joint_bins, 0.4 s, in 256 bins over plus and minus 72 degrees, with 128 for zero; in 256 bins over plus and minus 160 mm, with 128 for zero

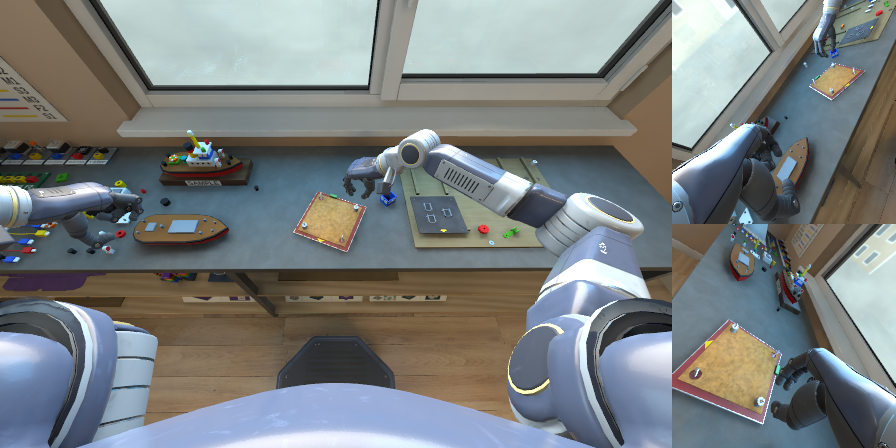R joints 37 72 -90 82 82 -50 -21, 550 -65 99, 5 0 -100, 49 87 3, 22, tips 15 29 125, 24 65 125, 6 66 126, -10 41 66, -21 40 59. L joints 102 64 -59 106 92 -94 -31, 344 420 232, 0 -1 -100, -88 48 0, 21, tips 17 -22 107, 17 -72 108, 6 -43 74, -10 -40 66, -21 -39 60. Torso joints 563. Base. Head 0 57. Camera 102 2 630, 54 0 -84, 0 -100 0

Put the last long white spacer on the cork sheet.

129 128 128 128 129 128 127 58 128 128 128 128 128 128 128 128 128 128 128 128 128 128 128 128 128 128 129 128 128 129 55 128 128 128 128 128 128 128 128 128 128 128 128 128 128 128 128 133 90 128 128 128
